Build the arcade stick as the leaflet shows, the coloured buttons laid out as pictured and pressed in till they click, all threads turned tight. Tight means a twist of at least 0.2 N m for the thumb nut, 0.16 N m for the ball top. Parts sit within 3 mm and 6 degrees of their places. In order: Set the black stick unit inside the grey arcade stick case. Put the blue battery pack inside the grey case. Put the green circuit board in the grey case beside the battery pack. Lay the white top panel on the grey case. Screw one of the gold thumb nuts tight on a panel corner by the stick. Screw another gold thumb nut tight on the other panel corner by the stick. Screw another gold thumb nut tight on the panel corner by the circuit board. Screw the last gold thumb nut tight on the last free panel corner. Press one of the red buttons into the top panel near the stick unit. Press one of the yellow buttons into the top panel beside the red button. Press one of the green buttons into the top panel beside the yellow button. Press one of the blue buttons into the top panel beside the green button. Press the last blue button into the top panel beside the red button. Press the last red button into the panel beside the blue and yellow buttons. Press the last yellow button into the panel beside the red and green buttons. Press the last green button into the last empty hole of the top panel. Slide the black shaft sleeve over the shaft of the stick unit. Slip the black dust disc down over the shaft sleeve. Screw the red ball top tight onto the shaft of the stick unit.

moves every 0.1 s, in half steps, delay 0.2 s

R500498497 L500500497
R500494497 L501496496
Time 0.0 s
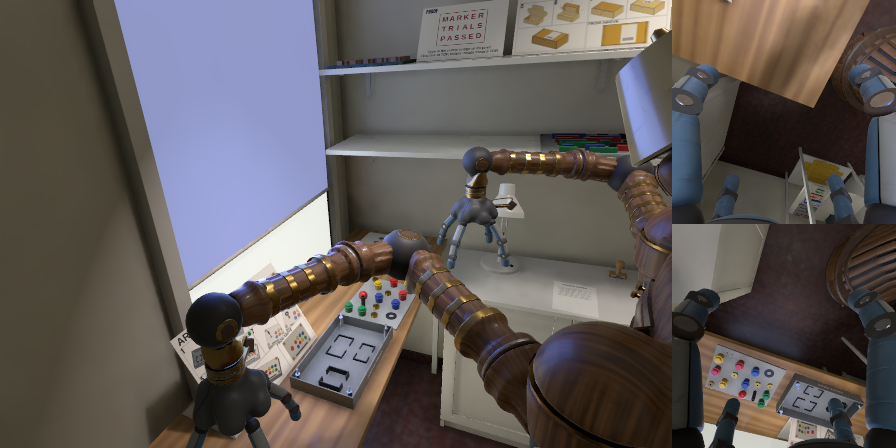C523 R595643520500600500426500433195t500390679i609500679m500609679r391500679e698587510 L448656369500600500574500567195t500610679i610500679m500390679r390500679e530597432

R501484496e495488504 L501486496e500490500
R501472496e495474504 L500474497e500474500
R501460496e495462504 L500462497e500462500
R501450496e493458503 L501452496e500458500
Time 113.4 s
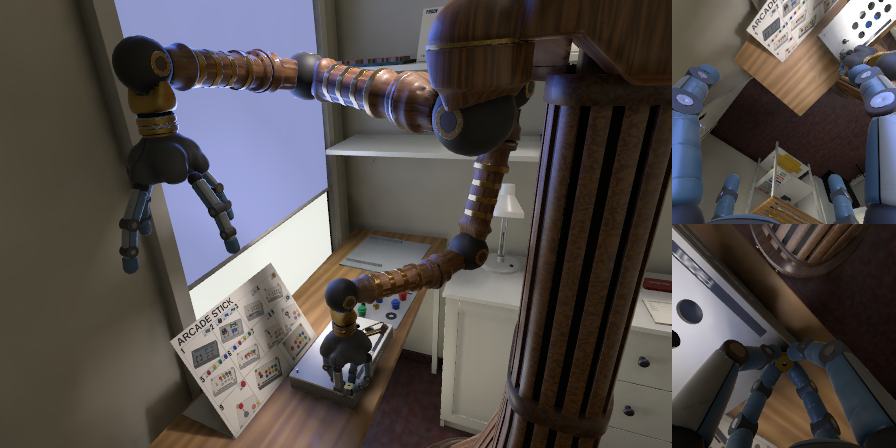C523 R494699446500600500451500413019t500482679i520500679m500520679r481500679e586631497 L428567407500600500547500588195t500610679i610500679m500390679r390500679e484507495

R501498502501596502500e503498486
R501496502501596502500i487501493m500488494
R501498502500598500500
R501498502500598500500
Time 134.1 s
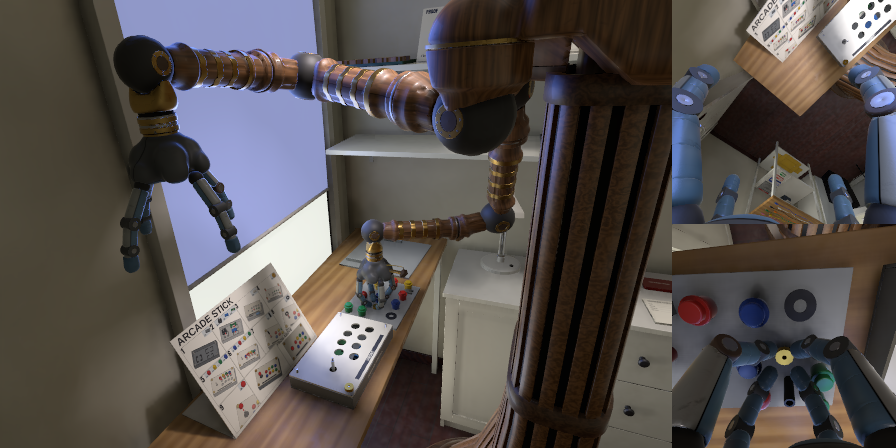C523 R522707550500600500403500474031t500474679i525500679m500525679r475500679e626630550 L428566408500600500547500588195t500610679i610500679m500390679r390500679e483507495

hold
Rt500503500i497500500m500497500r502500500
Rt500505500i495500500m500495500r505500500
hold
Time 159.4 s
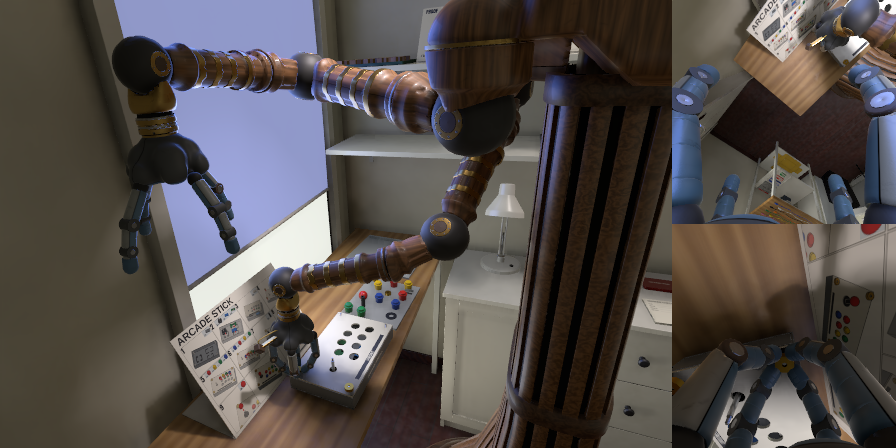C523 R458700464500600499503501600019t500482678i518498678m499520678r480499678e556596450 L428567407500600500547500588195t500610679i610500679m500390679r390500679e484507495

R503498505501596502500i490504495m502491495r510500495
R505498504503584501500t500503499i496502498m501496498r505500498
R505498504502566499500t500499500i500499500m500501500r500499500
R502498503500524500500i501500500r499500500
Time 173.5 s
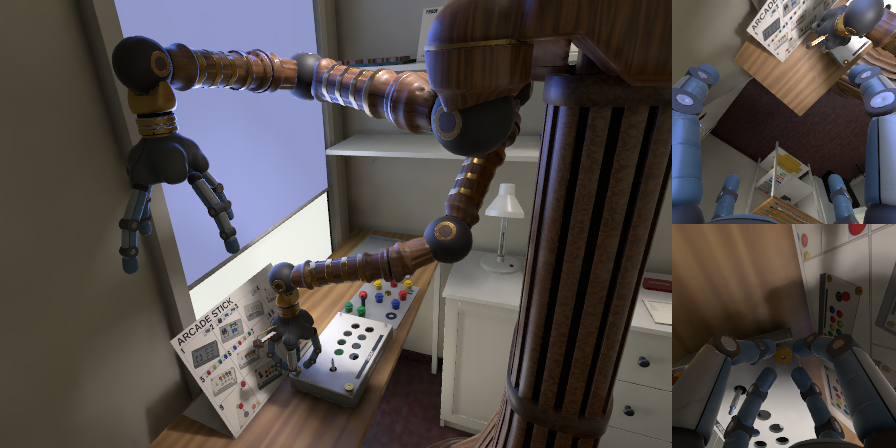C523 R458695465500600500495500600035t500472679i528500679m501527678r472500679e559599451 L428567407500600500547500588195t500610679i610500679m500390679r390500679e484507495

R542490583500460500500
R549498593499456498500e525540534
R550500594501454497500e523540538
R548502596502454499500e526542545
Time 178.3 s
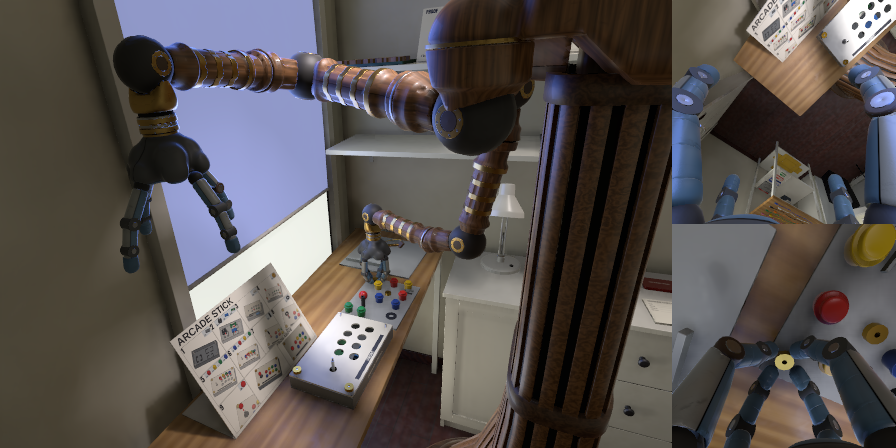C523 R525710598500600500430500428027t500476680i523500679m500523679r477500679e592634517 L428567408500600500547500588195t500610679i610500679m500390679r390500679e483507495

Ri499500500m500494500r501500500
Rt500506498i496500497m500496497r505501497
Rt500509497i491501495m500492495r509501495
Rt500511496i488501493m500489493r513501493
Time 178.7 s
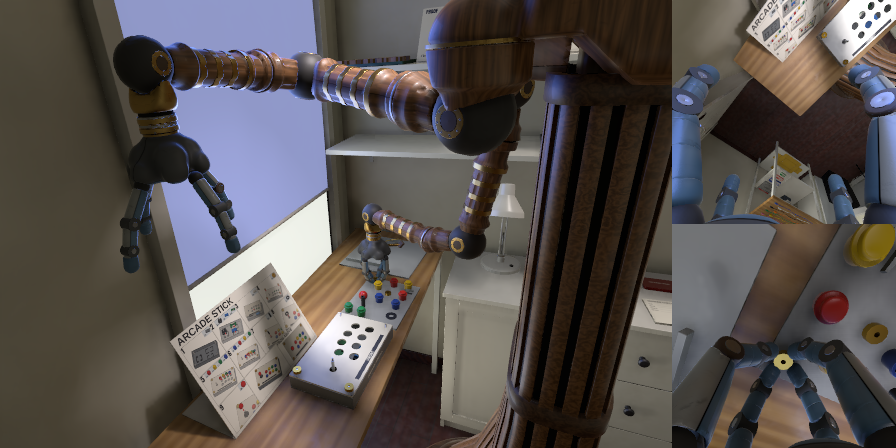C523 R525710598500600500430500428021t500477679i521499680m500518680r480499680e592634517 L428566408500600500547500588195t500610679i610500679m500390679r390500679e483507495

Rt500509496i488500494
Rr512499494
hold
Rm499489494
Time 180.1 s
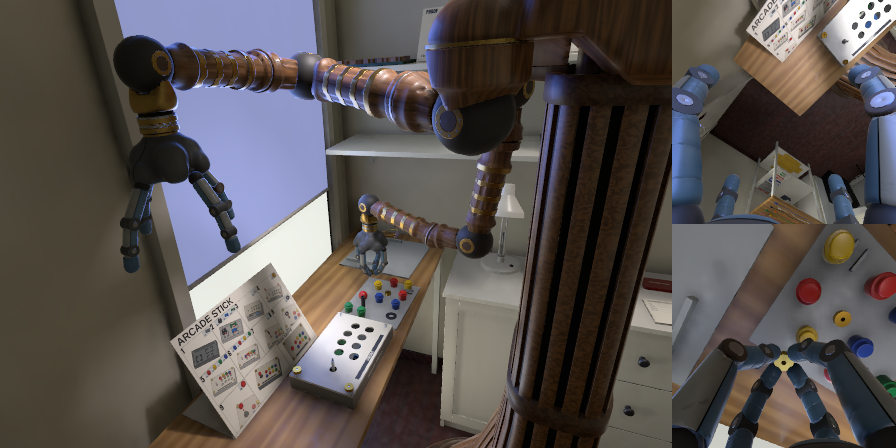C523 R521696589500600501443501418018t500480679i519500678m500518678r482500679e598635519 L428566408500600500547500588195t500610679i610500679m500390679r390500679e483507495

R459492407498454501500
R459492407498452501500
R459492407497452499500
R459490407498454501500
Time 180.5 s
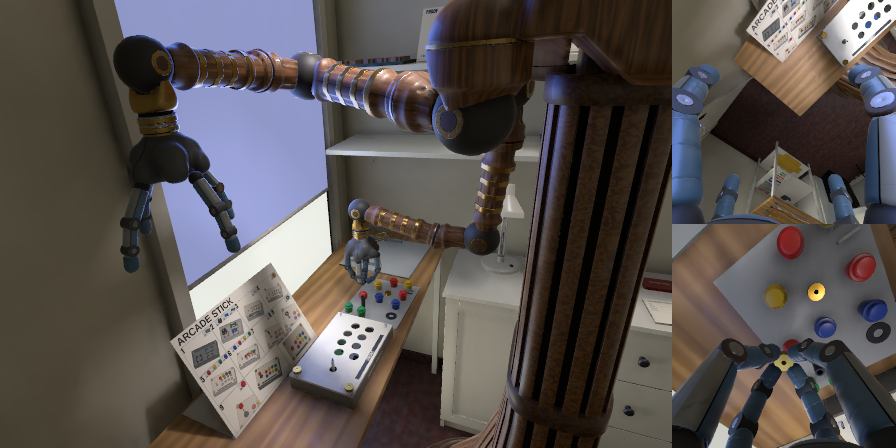C523 R511694570500600501475501403018t500480679i519500679m500518678r482500679e605636524 L428566408500600500547500588195t500610679i610500679m500390679r390500679e483507495

R460490409498454501500
R458492410500454500500
R458492410500454500500e458494442
R458490410498454501500
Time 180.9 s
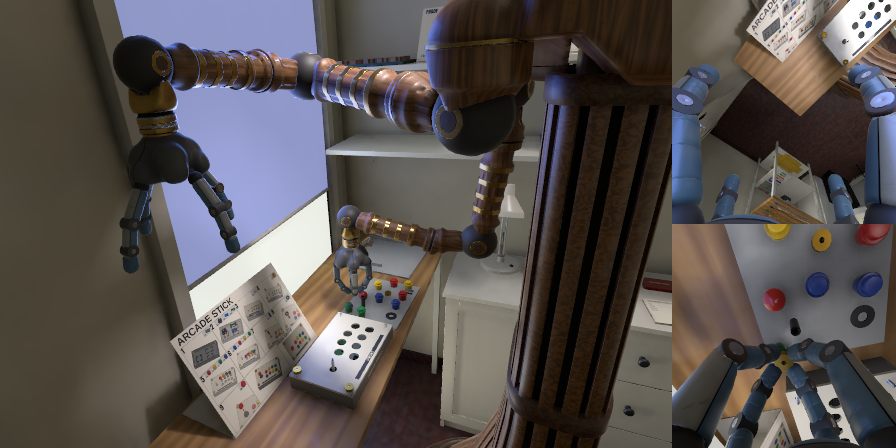C523 R501693550500600500511500401018t500480679i519500679m500518678r482500679e601636520 L428566408500600500547500588195t500610679i610500679m500390679r390500679e483507495

R464494418498458501500
R469500434500464500500
R482512456500478500500t500509495i489501494r511500494
R495524482501492502500
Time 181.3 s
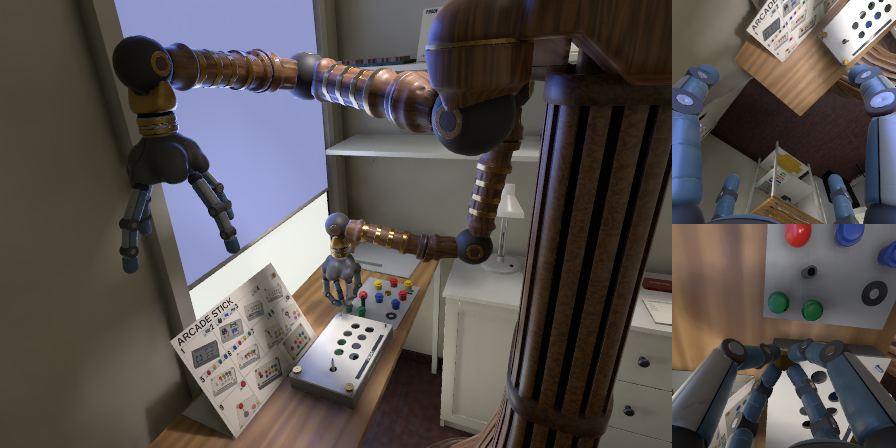C523 R492692532500600500543500410018t500480679i519500679m500518678r482500679e594635509 L428567408500600500547500588195t500610679i610500679m500390679r390500679e484507495

R502520499
R504508502498500501500m499490495
hold
hold
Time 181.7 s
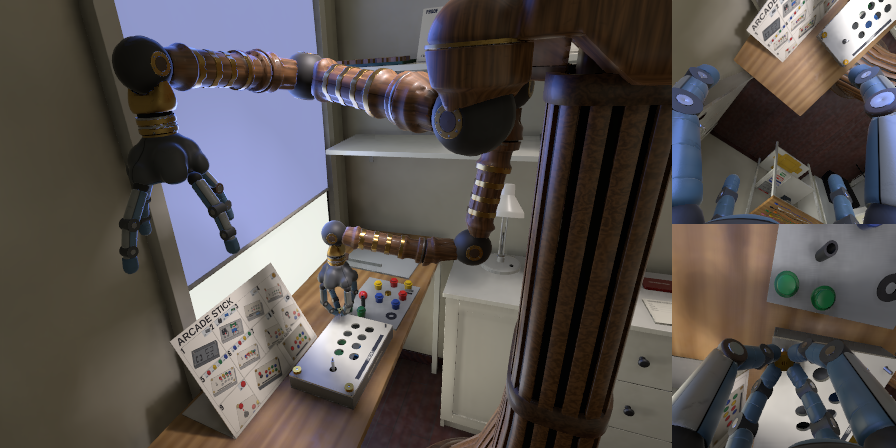C523 R490696528500600500549500413018t500481678i519501678m500519679r482501679e592634507 L428567408500600500547500588195t500610679i610500679m500390679r390500679e483507495

R501502502
R501508504
R502514503
R503514501
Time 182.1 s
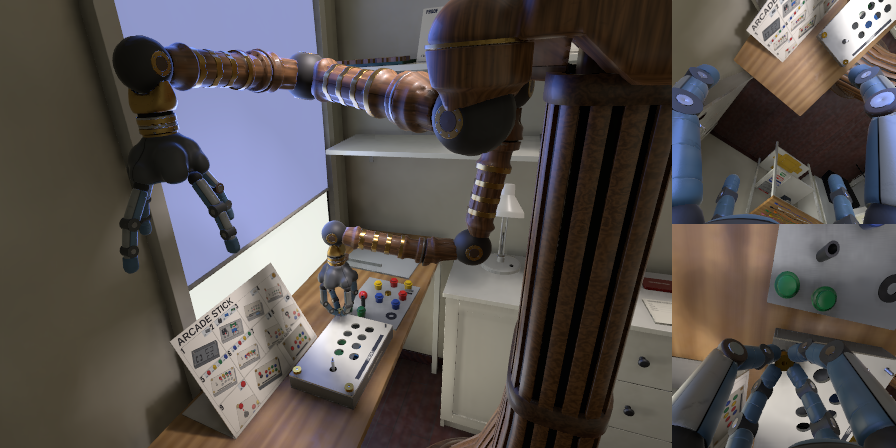C523 R490696528500600500549500413018t500481678i519501678m500519679r481501679e592634507 L428567408500600500547500588195t500610679i610500679m500390679r390500679e483507495

R503508501
hold
hold
R504502502500524500500
R504502502500550500500e490498482
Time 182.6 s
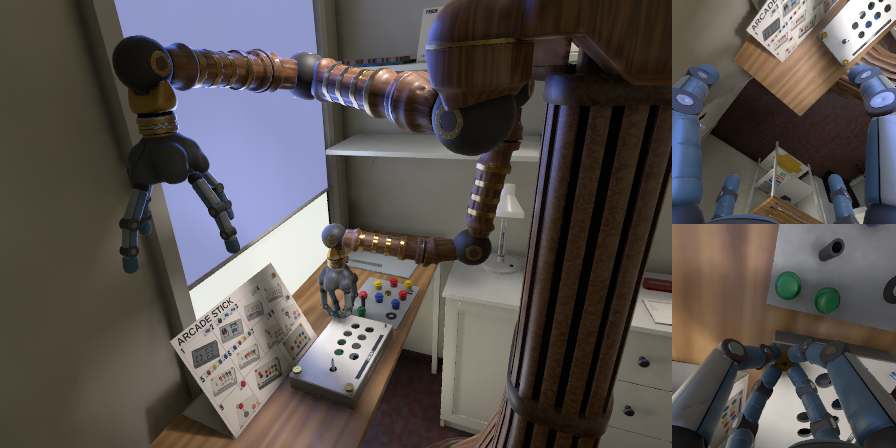C523 R490699528500600499549500413018t500481678i519501678m500519679r481501679e592634507 L428567408500600500547500588195t500610679i610500679m500390679r390500679e483507495

R503500501500572500500
R503500501502590499500
R503500501502600499500e487494470
R503500501500602500500
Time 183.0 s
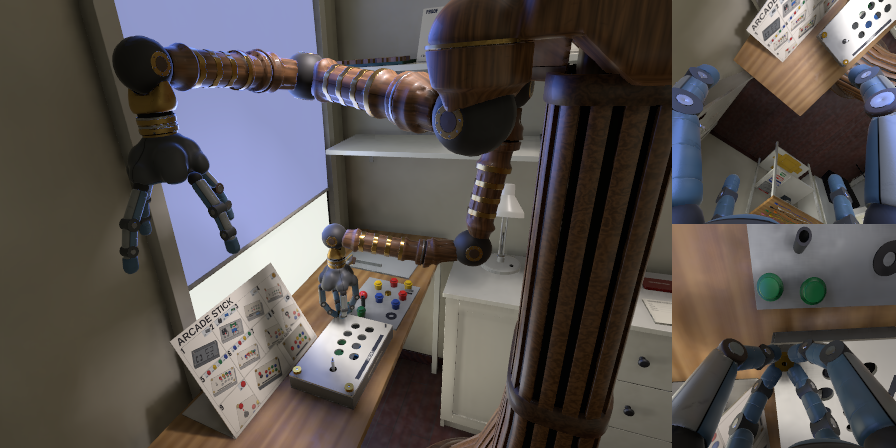C523 R490699528500600499518499402018t500482678i519501678m500519679r481501678e592634506 L428567407500600500547500588195t500610679i610500679m500390679r390500679e483507495

R503500501500602500500e485490460
R503500501500602500500e478486447
R503500501500602500500i489502495m498489494r510500495
R503500501502602499500e472480434
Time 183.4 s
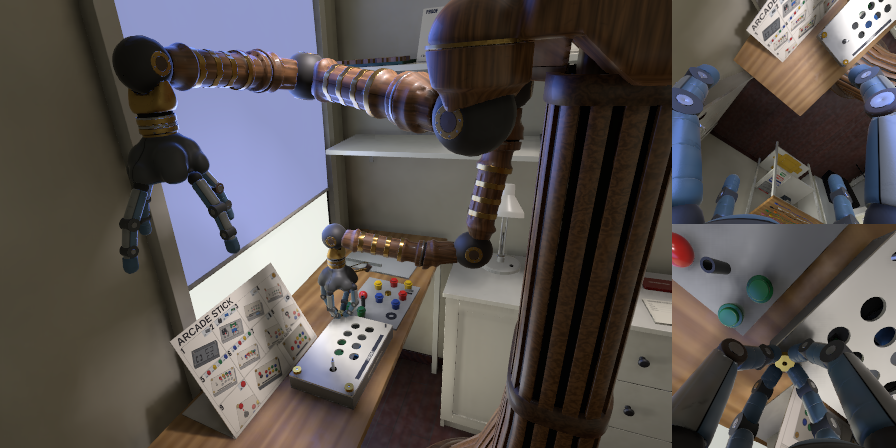C523 R490699528500600500445500417018t500482678i520501678m501519679r482501678e590633500 L428567408500600500547500588195t500610679i610500679m500390679r390500679e483507495

R503500501502602499500
R503500501500602500500e460468423
R501500502500604500500
R501500502502604499500
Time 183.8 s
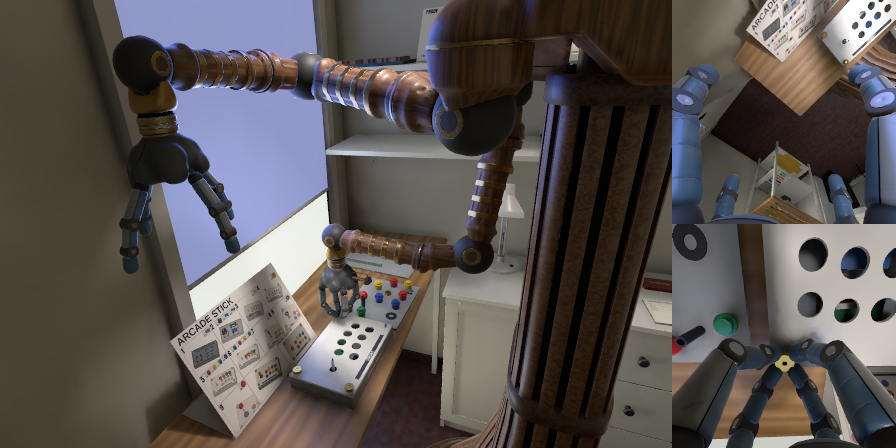C523 R490699528500600500402500480018t500482678i520501679m501519679r482502678e586629487 L428567407500600500547500588195t500610679i610500679m500390679r390500679e483507495

R501500502502602499500
R501500502502602499500i488502494m498488494r510499495
R501500502502602499500e443446442
R501500502503602501500
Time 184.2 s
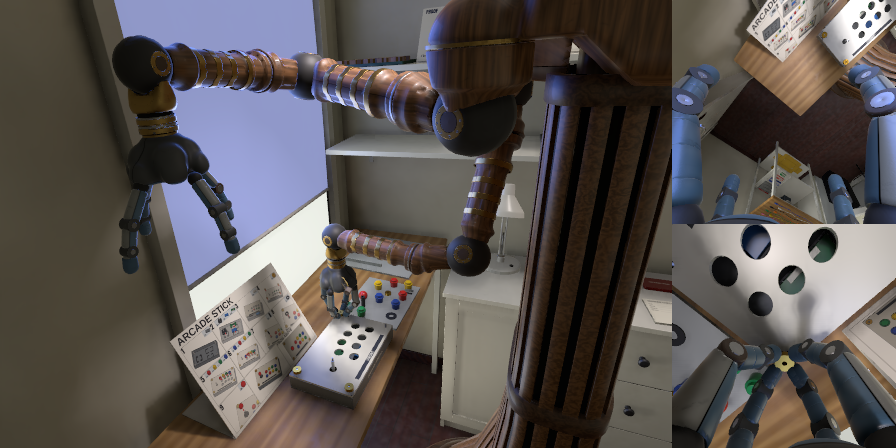C523 R490699528500600499417500555018t500481678i520501679m501519678r482501678e577621471 L428567407500600500547500588195t500610679i610500679m500390679r390500679e483507495

R501500502503602501500i489502494m498490495
R501498502502602499500
R501500502500602500500
R502500503500602500500m499489494r510500495
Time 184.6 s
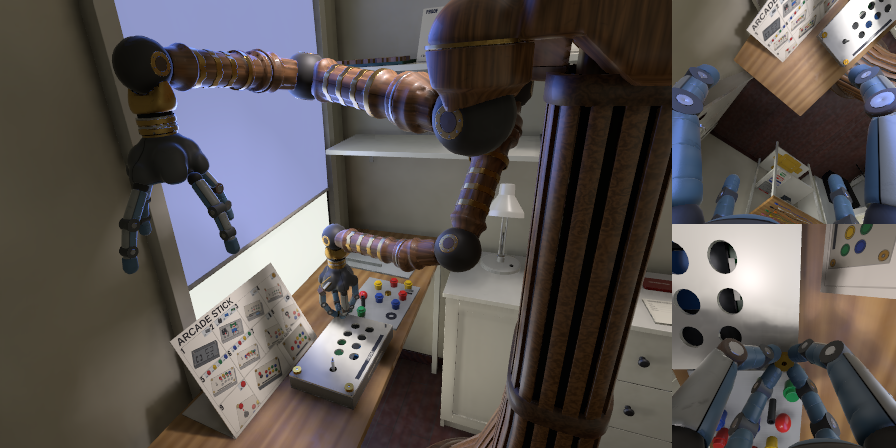C523 R490699528500600500480500598018t500481678i519501678m500519678r481501678e566609459 L428567407500600500547500588195t500610679i610500679m500390679r390500679e484507495

R502498503502602499500
R502498503502604499500
R502498503502602499500
R502500503502602499500
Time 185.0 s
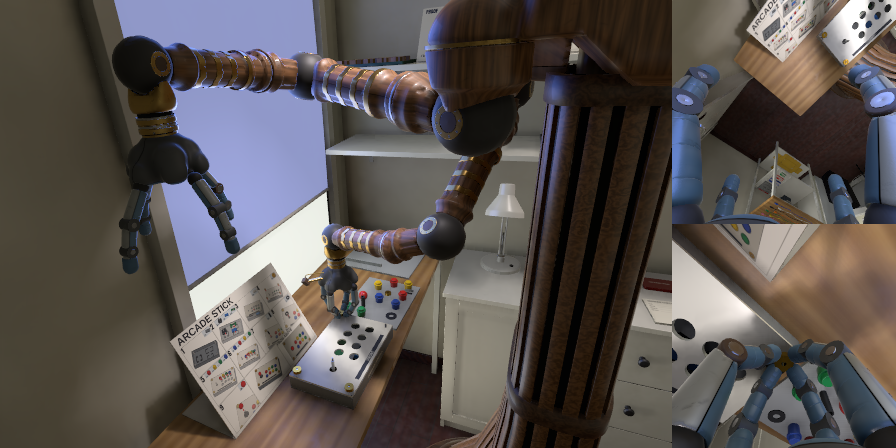C523 R490699528500600499555501584018t500481678i519502678m500519678r481501679e554596452 L428567407500600500547500588195t500610679i610500679m500390679r390500679e484507495

R502500503503602501500
R502498503503600501500t500506497i492501496m500492496r509500496
R503498501500584500500t500502499i497500499m500497499r504500499
R503500501500562500500t500499500i501500500m501500500r499500500
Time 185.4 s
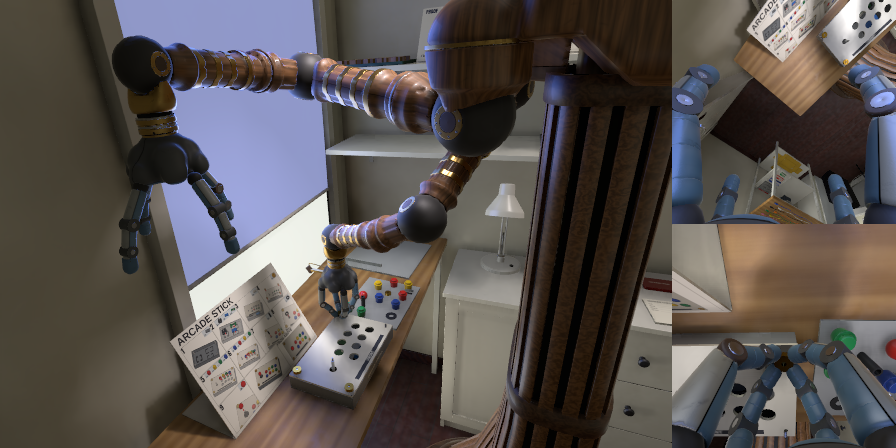C523 R490699528500600500598500520018t500481678i518502678m499519678r481501679e542583450 L428567407500600500547500588195t500610679i610500679m500390679r390500679e484507495

R503500501502520499500i501500500m500501500
R503500501502478499500t500498500i502500500m500501500r498500500
R503498501500438500500t500498500i503500500m500502500r498500500
R503498501500410500500t500495500i505500500m500505499r495500499
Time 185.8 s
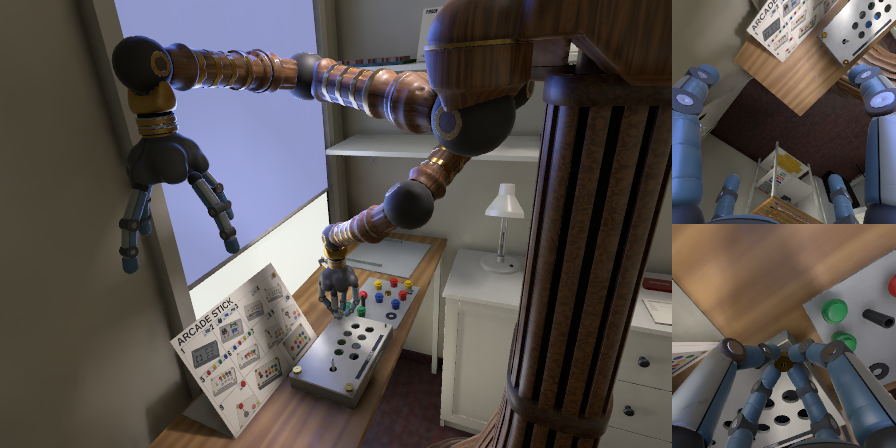C523 R490699528500600500597500476021t500480678i520502678m500521679r479501679e537576451 L427567408500600500547500588195t500610679i610500679m500390679r390500679e484507495

R503498501500396500500t500495500i505499500m500505499r495499499
R503500501498394501500m500504500
R501500502498396501500
R501500502498396501500
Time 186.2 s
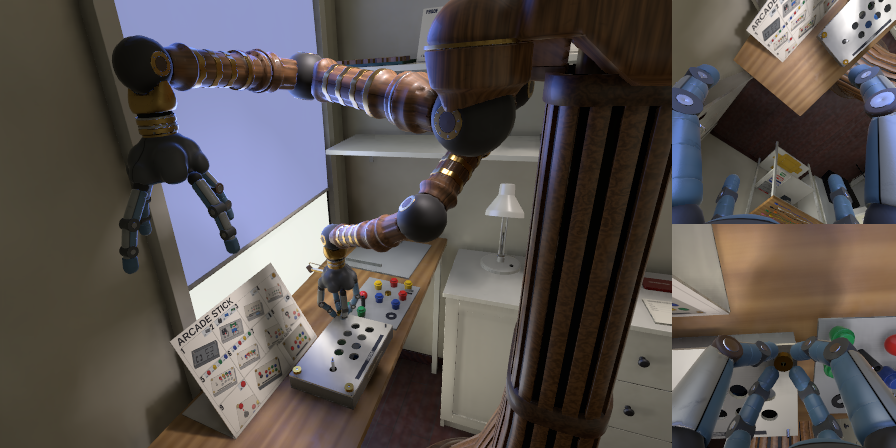C523 R490699528501600501593499536029t500475678i524501678m499525678r475501678e545585450 L428567407500600500547500588195t500610679i610500679m500390679r390500679e484507495

R503500501498396501500i501499500
R506500501498396501500r501500500
R504500502498396501500
R503500501498396501500
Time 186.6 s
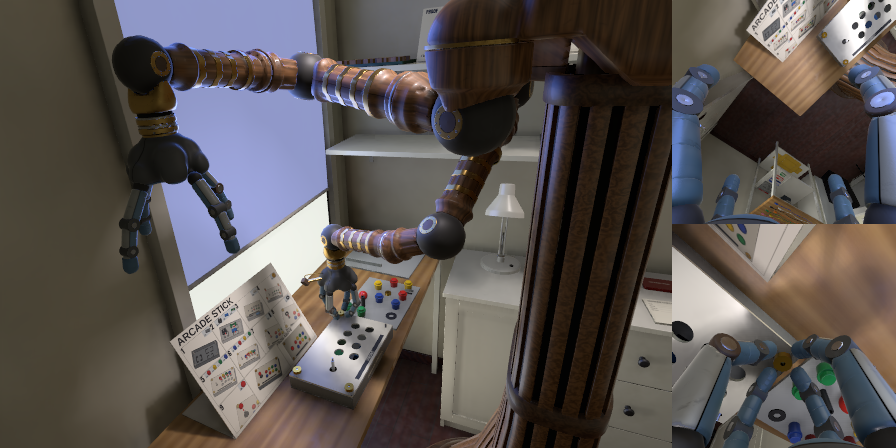C523 R489699528500600500539499592033t500474678i526500678m499526679r473500679e556599453 L428567408500600500547500588195t500610679i610500679m500390679r390500679e484507495

R503500501498396501500
R504500502500396500500
R504500502500396500500
R503500501497396499500
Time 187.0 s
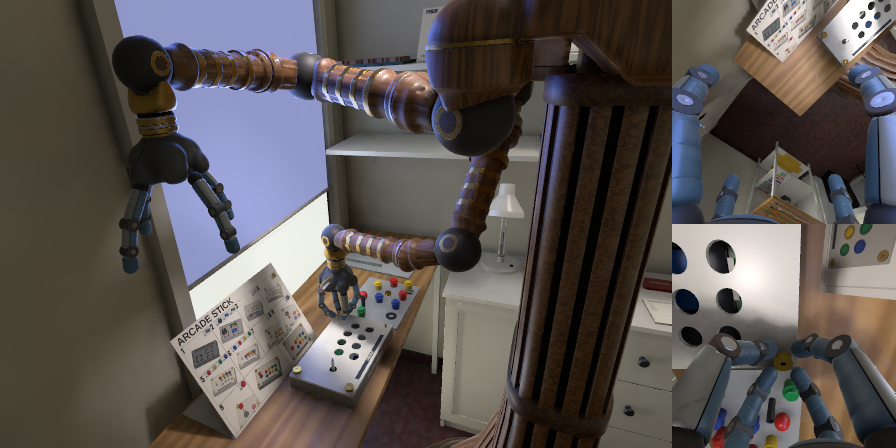C523 R490699528500600501461500592033t500474678i527500678m499526679r474500679e569612461 L428567407500600500547500588195t500610679i610500679m500390679r390500679e484507495

R501500502497398499500e532542565
R502500503498398501500
R503500501498396501500
R504500502497396499500e528532573
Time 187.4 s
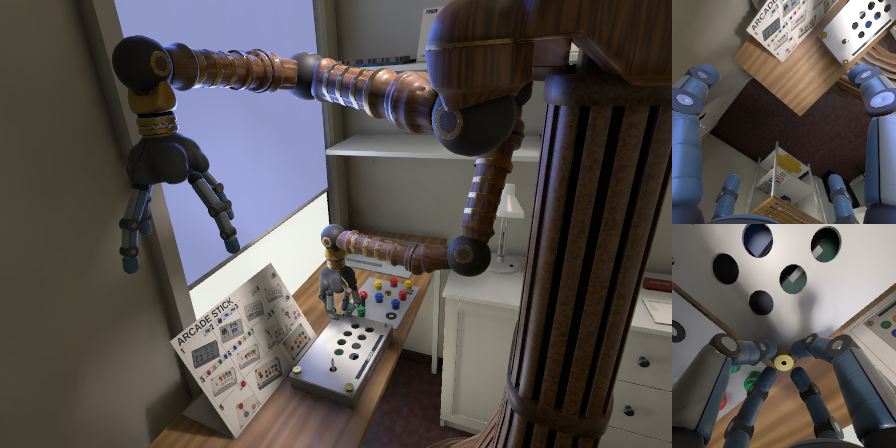C523 R490699528501600501407500536033t500474678i527500678m499526679r474500679e579623474 L428567408500600500547500588195t500610679i610500679m500390679r390500679e483507495

R504500502497396499500
R503498501498396501500e518520565
R503498501498396501500
R503498501498400501500t500501500i499500500m501498500r502500500
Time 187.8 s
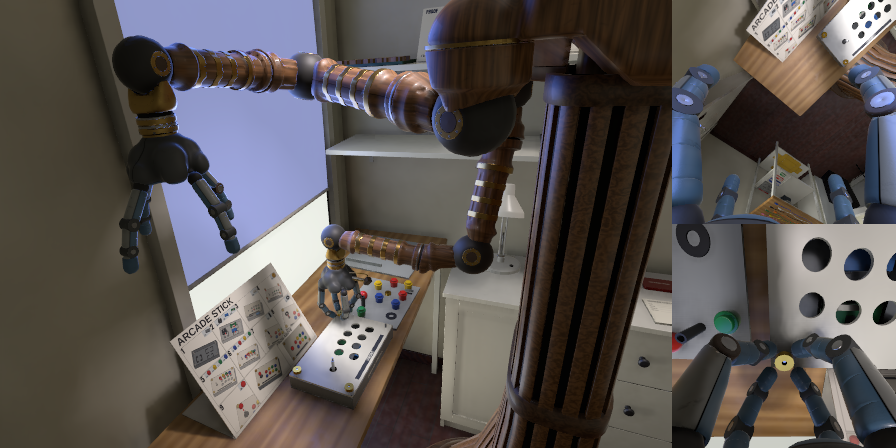C523 R490699528501600501409501458033t500474678i527500678m499526679r474500679e587631491 L428567408500600500547500588195t500610679i610500679m500390679r390500679e483507495

R504502502498422501500t500504500i496500500m501496500r504500500e501504526
R503502501498450501500m500495500r504500500
R502500499498474501500t500504500i496500500m500495500r505500500
Rt500504500i496500500m500495500r505500500
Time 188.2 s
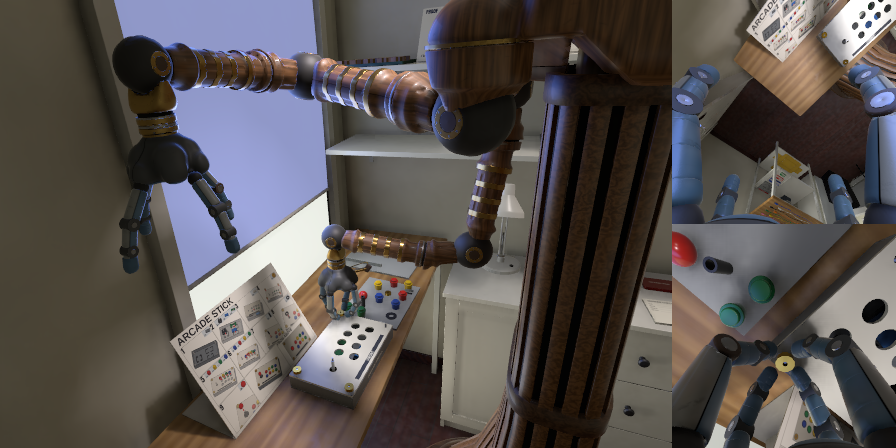C523 R490699528500600501459501409030t500475678i526500678m500525679r475500679e591633502 L428567408500600500547500588195t500610679i610500679m500390679r390500679e483507495

Ri496500500m500495500r505500500
Rt500504501i496500500m500500499r505500500
R504500502500504500500t500499500i501500500m500501499r503500500
R503500501500522500500t500502498i495500497m500494497r505500497
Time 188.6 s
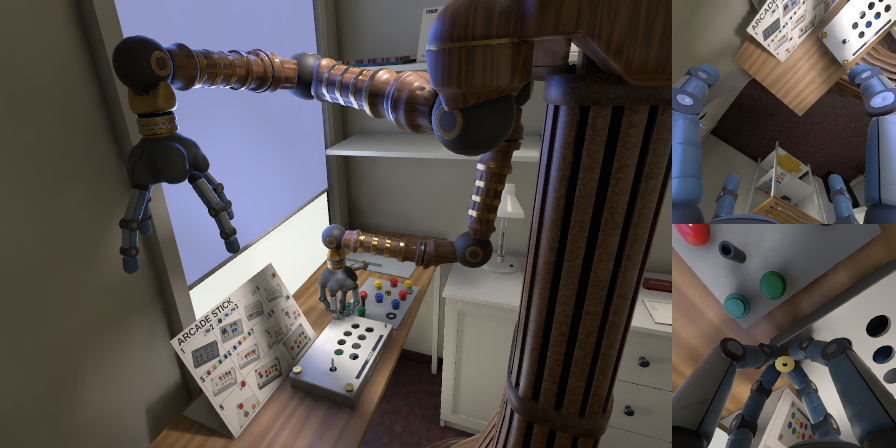C523 R489699528500600500470500405021t500480679i521500679m500520679r480500679e591634503 L428567408500600500547500588195t500610679i610500679m500390679r390500679e483507495

R503500501500544500500t500505497i491500495m500488495r509499495
R504500499500570500500t500507496i488501494m500486494r511499493e485492467
R504498499500592500500i488501494
R503498501500600500500e475484442
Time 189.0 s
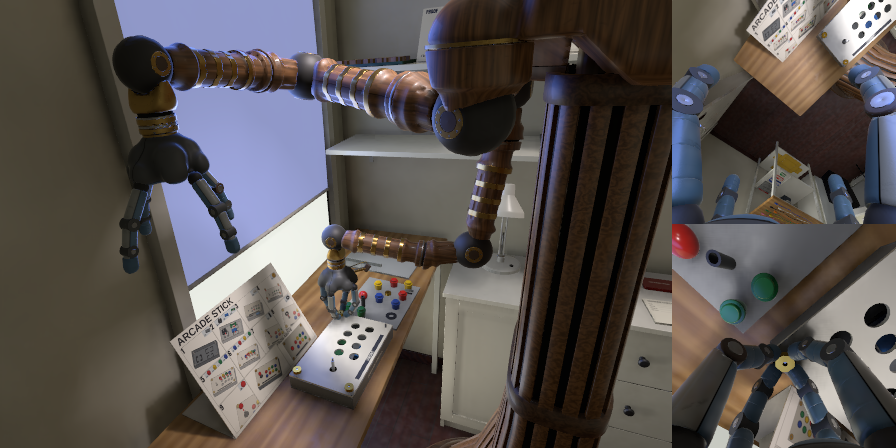C523 R489699528500600500454500411019t500481678i521499679m501520679r482501679e591633501 L428567408500600500547500588195t500610679i610500679m500390679r390500679e483507495

R503498501500602500500m499488494
R503498501502602499500e465472427
R503498501502602499500
R503498501500600500500e457462426
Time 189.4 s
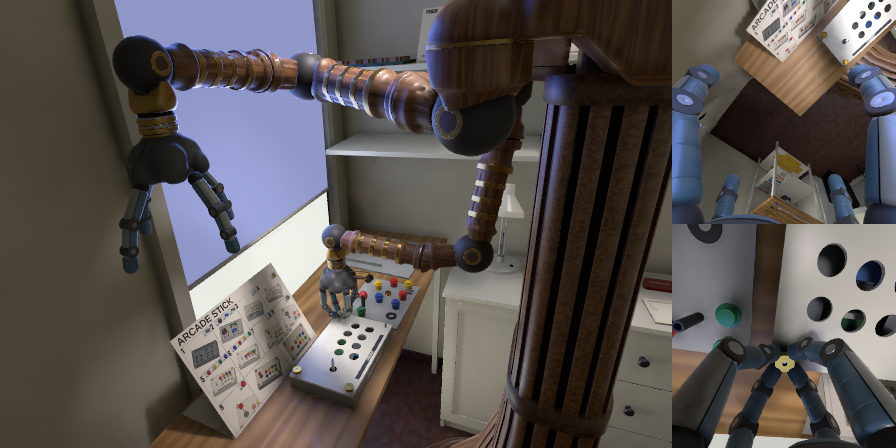C523 R490699528500600499406500465018t500481678i520499678m501519678r482500678e587631490 L428567408500600500547500588195t500610679i610500679m500390679r390500679e483507495

R503498501502600499500
R502498499502602499500
R502498499502602499500
R501498502502600499500
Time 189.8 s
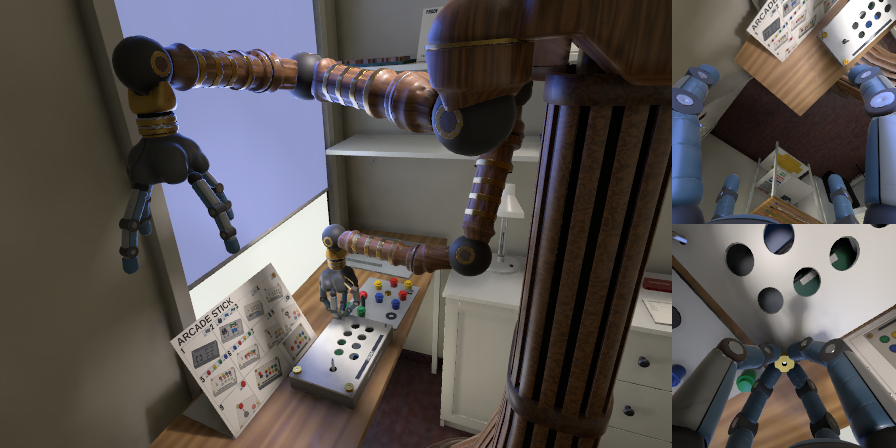C523 R490699528500600499408500540018t500481678i520499678m500519678r482500678e579623474 L428567407500600500547500588195t500610679i610500679m500390679r390500679e484507495

R501496502503600501500
R501496502503602501500
R501498502500602500500
R501496502500602500500
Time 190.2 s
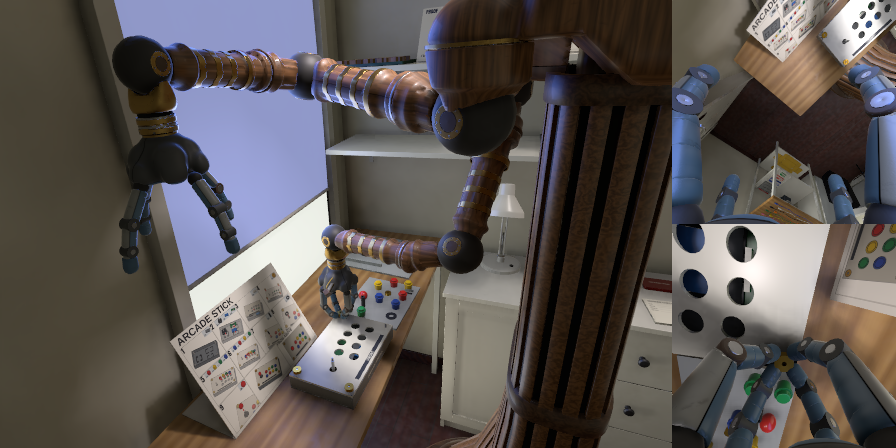C523 R490700528500600500463501593018t500480678i520499678m500518678r482499678e569612462 L428567407500600500547500588195t500610679i610500679m500390679r390500679e484507495

R501496502502600499500
R501496502502600499500
R501496502503602501500
R501496502503602501500
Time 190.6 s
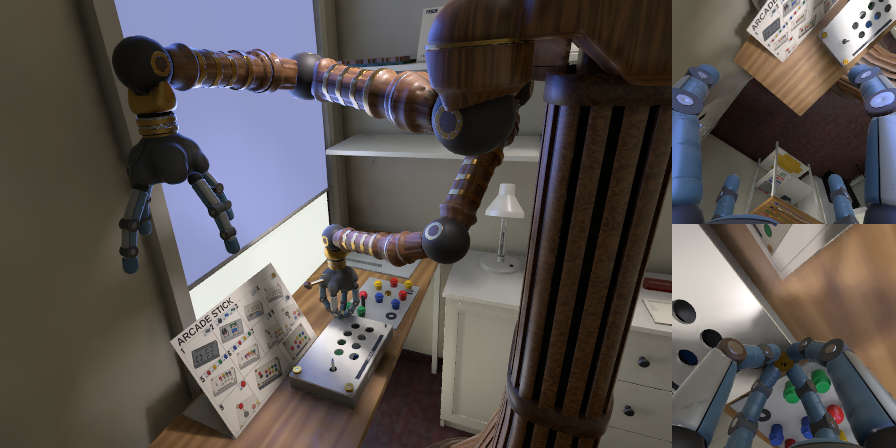C523 R490700528500600499538501592018t500480678i520499678m500518678r482499678e557600454 L428567407500600500547500588195t500610679i610500679m500390679r390500679e484507495

R499496503502602499500
R499498503500600500500
R502498503501598502500t500506497i492500496m501491496r509501496
R502496503502584499500t500502499i497500498m500496498r503500498
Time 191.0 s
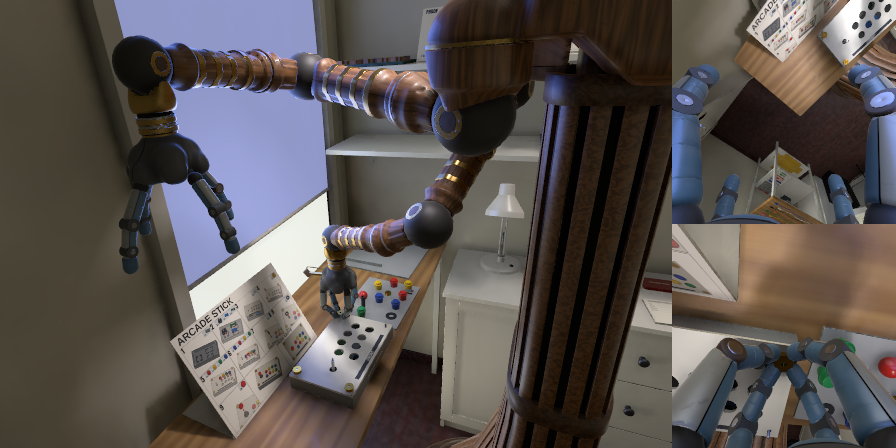C523 R490700528500600499592500538018t500481678i519499678m499518678r482499678e546587451 L428567407500600500547500588195t500610679i610500679m500390679r390500679e484507495

R502496503502560499500t500499500i501500500m500501500r500499500
R502498503500514500500t500499500i501500500r499500500
R502498503501468502500t500498500i502500500m500501500r499499500
R502498503501430502500t500497500i503500500m500502499r498500499
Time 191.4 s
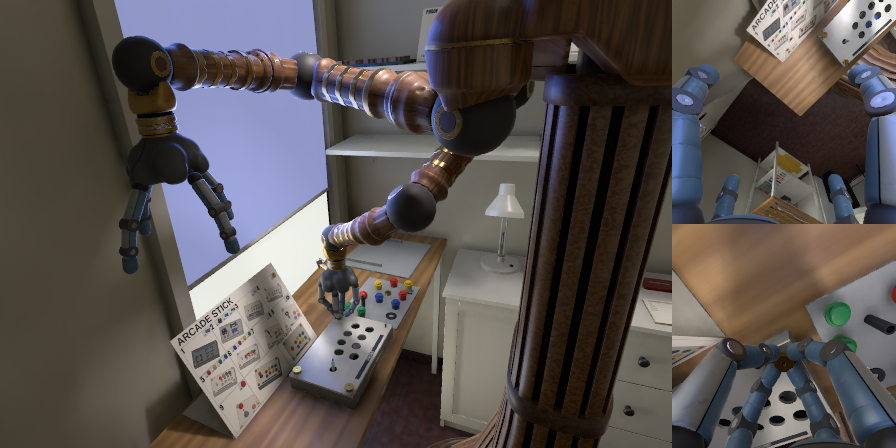C523 R490699528500600500597500478020t500480678i520499678m499520679r480500679e537577451 L427567407500600500547500588195t500610679i610500679m500390679r390500679e484507495

R503498501500408500500t500495500i505500500m500505499r495500499
R503500501500398500500i504501500m501506499r494501499
R503500501500396500500i503501501r494501500
R503500501498398501500t500499501m501502501r498500501
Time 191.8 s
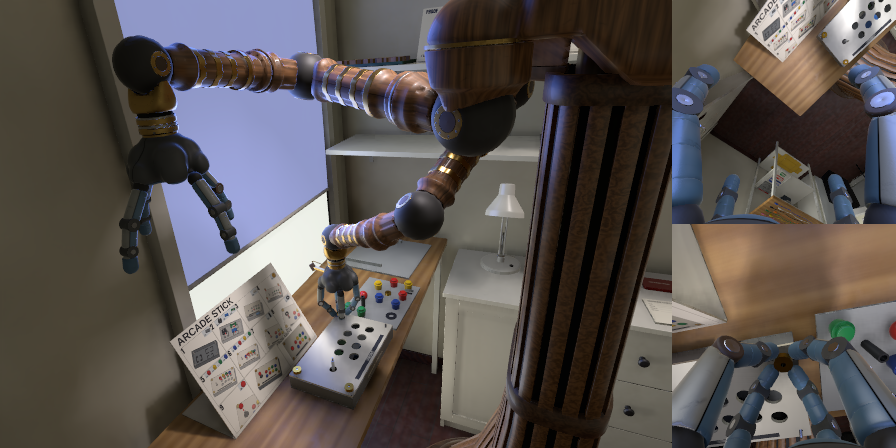C523 R490699528500600500598500522026t500476678i523499678m499523678r477499679e543584450 L428567407500600500547500588195t500610679i610500679m500390679r390500679e484507495

R503500501498400501500
R503500501498400501500i501500500e541554525
R503500501498398501500r501500500
R503500501498398501500
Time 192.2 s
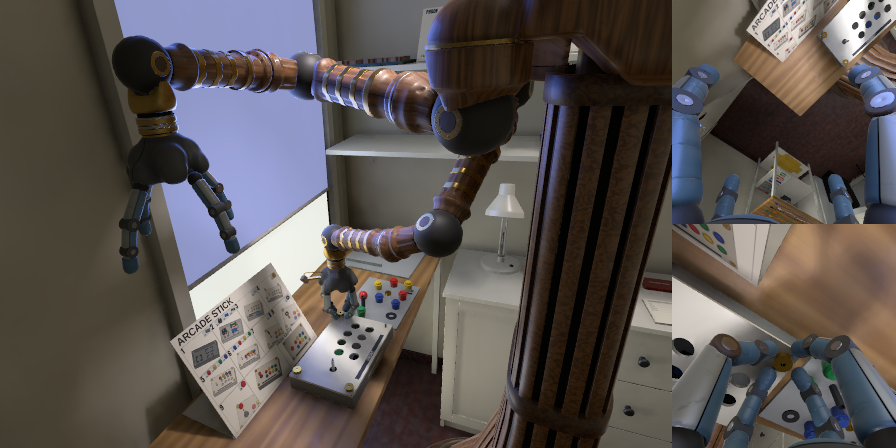C523 R490699528500600500554499584034t500474679i526500679m500527679r472500679e555597453 L428567408500600500547500588195t500610679i610500679m500390679r390500679e484507495

R503500501500400500500
R504500502500400500500
R504500502497400499500
R503500501497398499500
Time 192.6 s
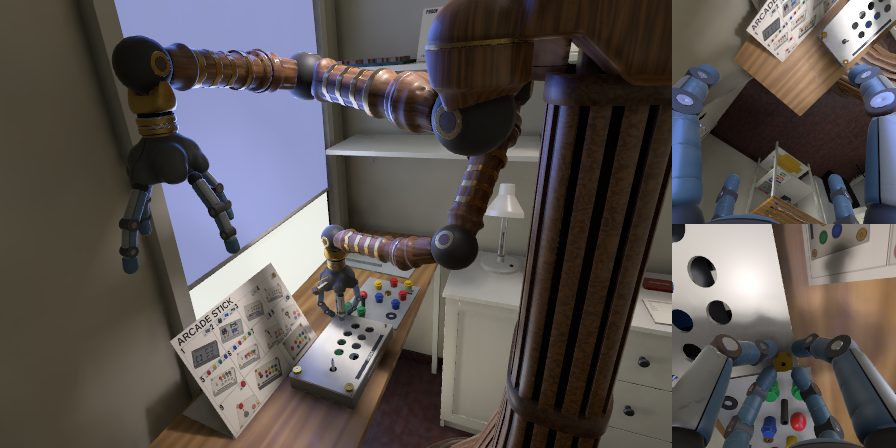C523 R490699528500600501479499598033t500474679i527500679m500527679r473500679e566609459 L428567407500600500547500588195t500610679i610500679m500390679r390500679e484507495

R501500502498398501500
R503500501498400501500e536542563
R504498502498400501500
R503498501498400501500t500499500
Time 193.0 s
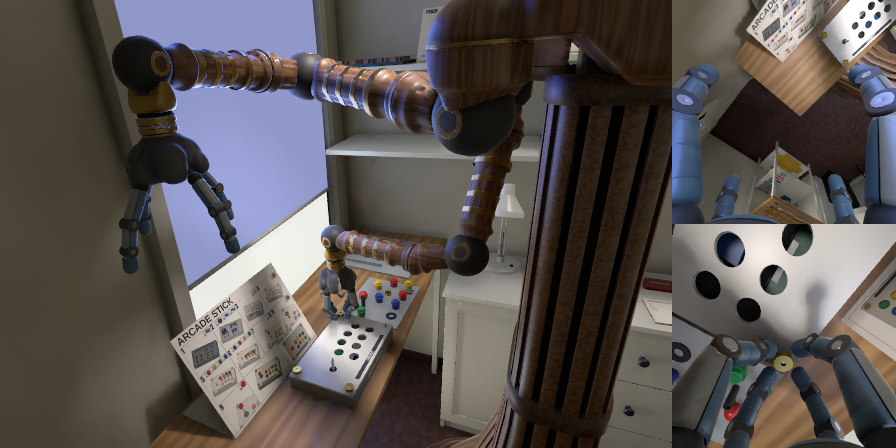C523 R489699528501600501416500555033t500474679i527500679m500527679r473500679e577621471 L428567408500600500547500588195t500610679i610500679m500390679r390500679e484507495

R504500502497400499500e525532572
R504500502497398499500
R502500503498398501500e518520565
R504500502498400501500
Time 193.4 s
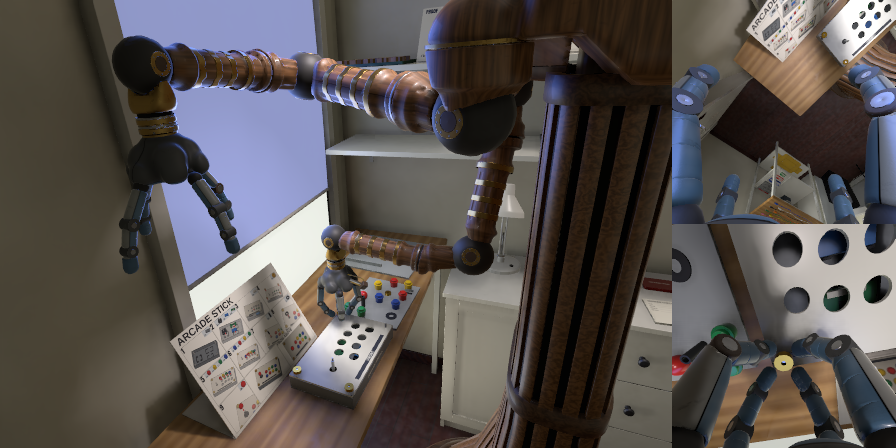C523 R490699528500600501402501481034t500473679i527500679m500527679r473500679e586629486 L428567407500600500547500588195t500610679i610500679m500390679r390500679e483507495

R503498501498402501500t500503500i498500500m500498500r503500500
R504498502498418501500t500506500i495500500m500495500r505500500e502506528
R503500501498438501500m500495500r506500500
R502500499498466501500t500506500i495500500m500494500r506500500
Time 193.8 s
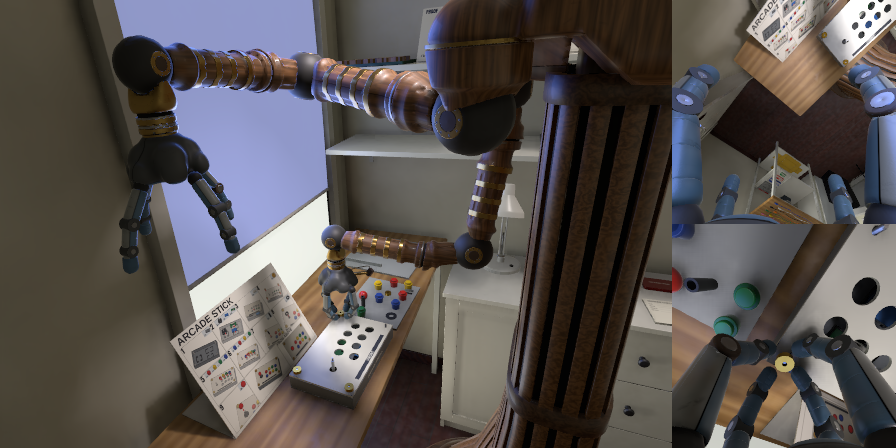C523 R490699528500600501443501418033t500473679i527500679m500526679r474500679e591633500 L428567408500600500547500588195t500610679i610500679m500390679r390500679e483507495

R503498501500488500500t500506500i495500500m500495500r506500500
Rt500506500i495500500m500497500r506500500
Rt500502499i498500499m500497499r503500499
R503500501500504500500t500505497i493500496m500492496r508500496
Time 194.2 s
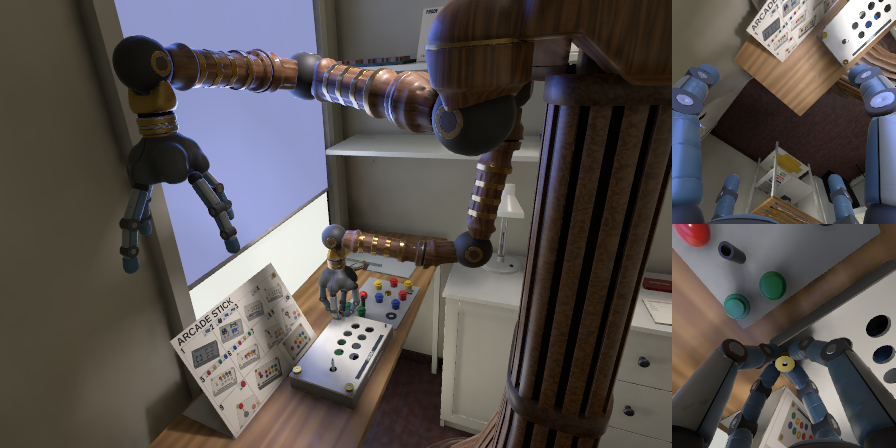C523 R490699528500600500470500405021t500481680i521500679m500521680r480500680e591634503 L428567408500600500547500588195t500610679i610500679m500390679r390500679e483507495

R503502501500522500500t500507495i489500493m500487493r512500492
R504500499500546500500t500509495i487500493m499486492r514500492
R504500499500572500500e485492467
R503498501500592500500i488501494r512499494
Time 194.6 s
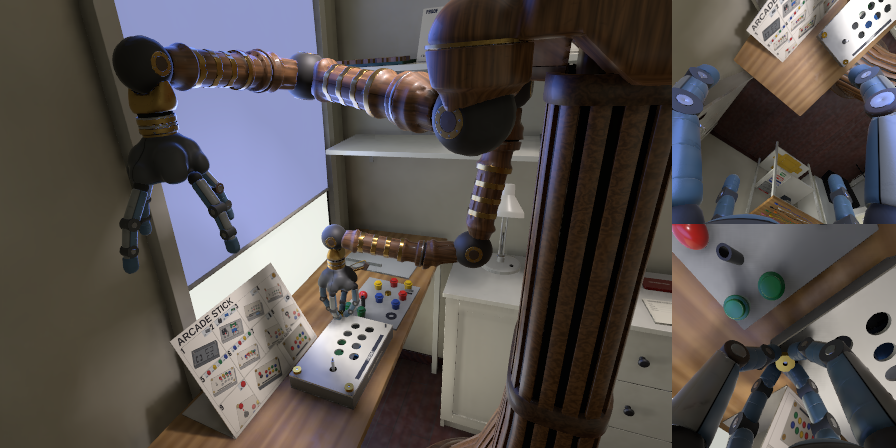C523 R489699528500600500464500407019t500482679i521499679m501520679r481501680e591633502 L428567408500600500547500588195t500610679i610500679m500390679r390500679e483507495

R503498501500600500500m499488494r511499494e475484442
R503498501500600500500
R502498499500602500500e465472427
R502498499500602500500
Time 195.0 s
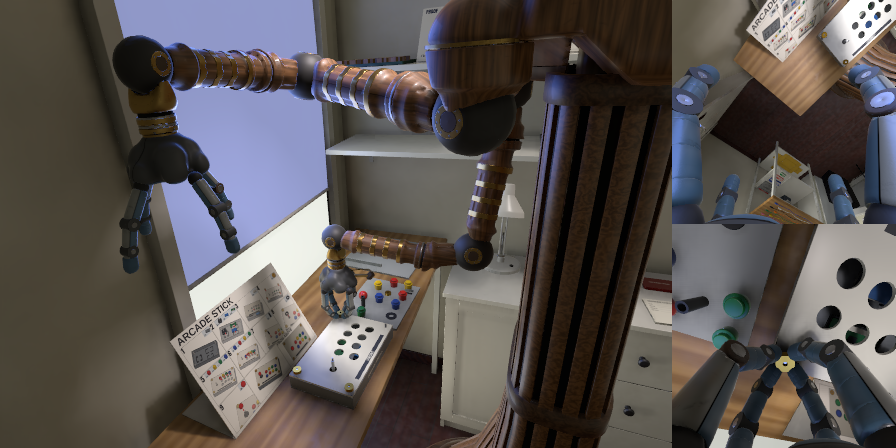C523 R490699528500600500415500447018t500482679i520500679m500520679r482500679e589632494 L428567408500600500547500588195t500610679i610500679m500390679r390500679e483507495

R500498500502602499500e455462424
R500498500502602499500
R500498500503602501500
R501498502503602501500
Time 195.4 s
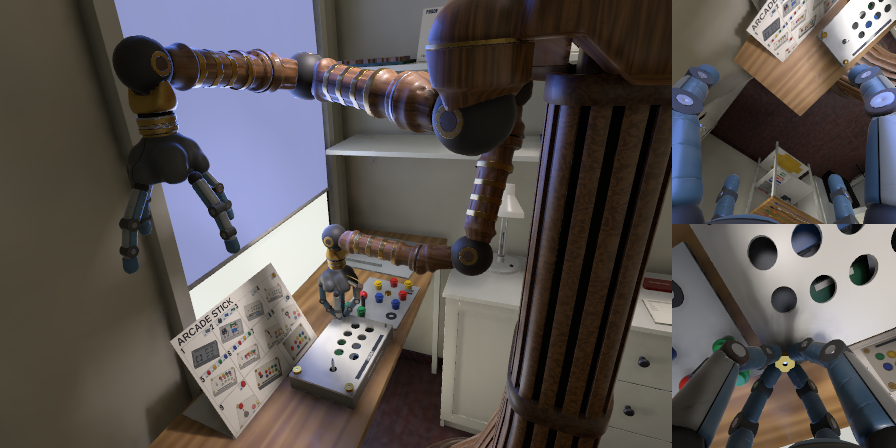C523 R490699528500600499402501522018t500482679i520500679m500520679r482500679e581625478 L428567408500600500547500588195t500610679i610500679m500390679r390500679e484507495

R501498502501602502500e443446442
R499498503501602502500
R499498503502600499500
R499498503502600499500
